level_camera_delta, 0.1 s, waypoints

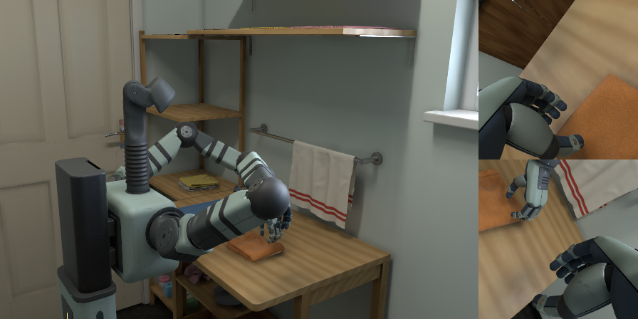R 115 538 1282, 0 100 -2, 59 1 81, 34, tips 13 16 104, 18 62 105, 3 63 105, -10 63 102. L 103 656 1481, -11 98 16, -56 -19 80, 34, tips 13 -16 105, 18 -62 105, 3 -63 105, -11 -63 102. Base. Camera 726, 0 25 97, 100 -1 0

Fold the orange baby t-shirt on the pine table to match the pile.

R501500500500499500501t500500500i500501500m500500500r500500500 L507509482503500501501t500501500i500500500m500500500r500501500 B500500500
